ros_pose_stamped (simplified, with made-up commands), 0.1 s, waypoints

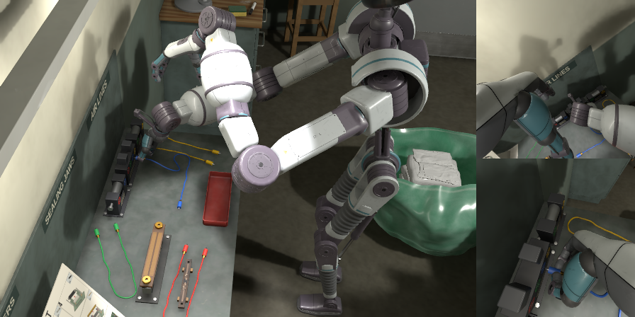R 823 141 57, 36 48 -80, 5 -86 -50, 0, tips 25 44 133, 27 72 135, 9 56 78. L 653 173 483, 0 0 -100, -100 0 0, 119, tips 22 14 152, 30 -130 154, 6 -130 154. Base. Camera 327 1558 1464, 7 -73 -68, -99 -14 5
right_pose: {position: {x: 0.8235, y: 0.1413, z: 0.0573}, orientation: {x: -0.948, y: 0.026, z: -0.184, w: 0.259}}
right_gripper: {position: 0.0000}
right_thumb: {thumb_x: 0.0254, thumb_y: 0.0444, thumb_z: 0.1327}
right_index: {index_x: 0.0270, index_y: 0.0721, index_z: 0.1346}
right_middle: {middle_x: 0.0085, middle_y: 0.0563, middle_z: 0.0785}
left_pose: {position: {x: 0.6535, y: 0.1732, z: 0.4834}, orientation: {x: -0.707, y: 0.708, z: 0.001, w: 0.000}}
left_gripper: {position: 0.1190}
left_thumb: {thumb_x: 0.0215, thumb_y: 0.0136, thumb_z: 0.1519}
left_index: {index_x: 0.0299, index_y: -0.1296, index_z: 0.1536}
left_middle: {middle_x: 0.0058, middle_y: -0.1301, middle_z: 0.1545}
base: {forward: 0.0000, left: 0.0000, turn_left: 0.000}

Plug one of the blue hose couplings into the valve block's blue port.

right_pose: {position: {x: 0.8294, y: 0.1422, z: 0.0573}, orientation: {x: -0.948, y: 0.029, z: -0.184, w: 0.258}}
right_thumb: {thumb_x: 0.0273, thumb_y: 0.0559, thumb_z: 0.1274}
right_index: {index_x: 0.0289, index_y: 0.0612, index_z: 0.1286}
right_middle: {middle_x: 0.0085, middle_y: 0.0563, middle_z: 0.0786}
left_pose: {position: {x: 0.6533, y: 0.1733, z: 0.4834}, orientation: {x: -0.707, y: 0.707, z: 0.000, w: 0.000}}
base: {forward: 0.0001, left: -0.0003, turn_left: 0.000}
